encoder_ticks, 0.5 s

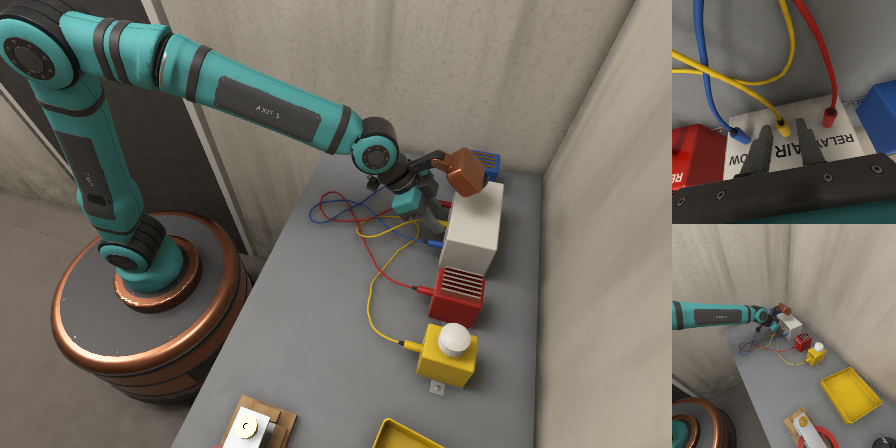R joints 8 10 105 -16 27 22, 855 -134 54, 61 -20 -77, 32 95 0, 30. Camera 673 -634 702, -4 61 -79, 100 0 -5
2134,2161,3243,1871,2351,2303,30

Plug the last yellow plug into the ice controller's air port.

2126,2114,3258,1877,2384,2300,30
